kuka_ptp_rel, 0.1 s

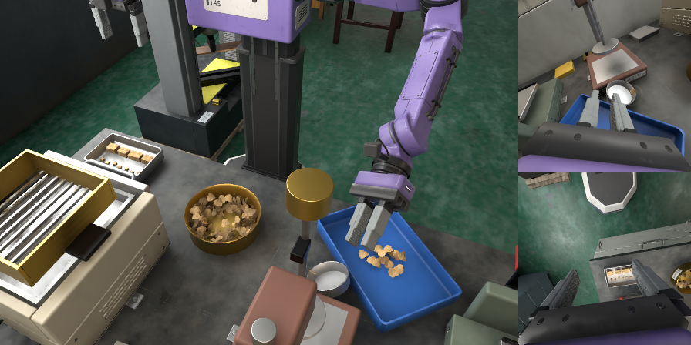R joints 141 39 59 111 97 99 -151, 429 -133 246, 0 0 -100, 0 100 0, 94. L joints 118 74 36 84 66 -2 4, 658 510 94, 90 -8 -43, -30 -83 -48, 23. Torso joints 738. Camera 1101 538 668, -64 -32 -70, -42 91 -3

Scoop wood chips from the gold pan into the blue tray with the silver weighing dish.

; hold
